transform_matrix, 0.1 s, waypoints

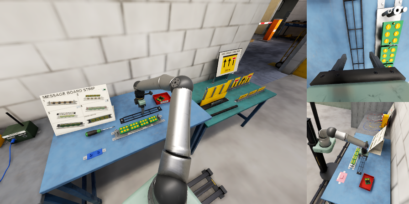R 583 -200 70, 0 0 -100, -98 19 0, 72. Base. Camera 1 100 713, 61 -44 -66, -59 -81 0
matrix: -0.191 -0.982 -0.002 0.583 -0.982 0.191 0.004 -0.200 -0.004 0.002 -1.000 0.070; gripper: 0.072
base: 0.000 0.000 0.000

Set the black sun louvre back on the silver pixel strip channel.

matrix: -0.191 -0.981 0.004 0.585 -0.981 0.192 0.001 -0.201 -0.002 -0.004 -1.000 0.065
